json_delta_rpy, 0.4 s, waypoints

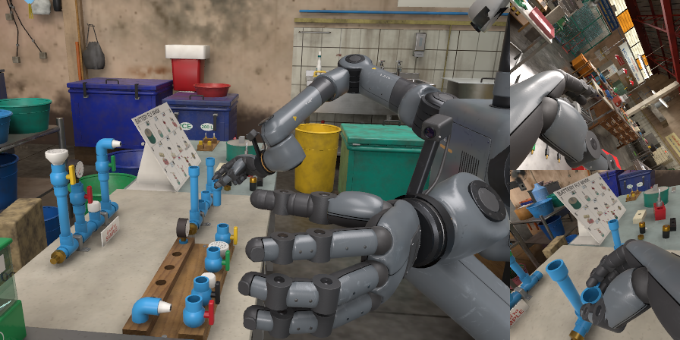R 609 -310 111, 79 8 -61, 10 -99 0, 22, tips 17 27 123, 25 66 125, 6 66 124, -14 43 56. L 495 503 344, 100 0 7, 0 -100 1, 96, tips 17 13 122, 29 -106 123, 6 -107 125, -18 -107 121. Base. Camera 500 805 479, 1 -96 -29, -100 -2 2

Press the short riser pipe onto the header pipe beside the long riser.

{"right": {"position": {"x": -5.7, "y": -97.8, "z": -5.7}, "rotation": {"roll": 0.0, "pitch": 0.0, "yaw": -0.1}, "grip": 0.07, "thumb": {"thumb_x": 3.8, "thumb_y": 26.2, "thumb_z": -9.1}, "index": {"index_x": -1.0, "index_y": -16.1, "index_z": -5.1}, "middle": {"middle_x": 0.0, "middle_y": -11.5, "middle_z": -4.6}, "ring": {"ring_x": 0.1, "ring_y": 0.1, "ring_z": -0.1}}, "left": {"position": {"x": 0.1, "y": 0.2, "z": -0.1}, "rotation": {"roll": 0.0, "pitch": 0.0, "yaw": 0.1}, "middle": {"middle_x": 0.0, "middle_y": 0.1, "middle_z": 0.0}}}
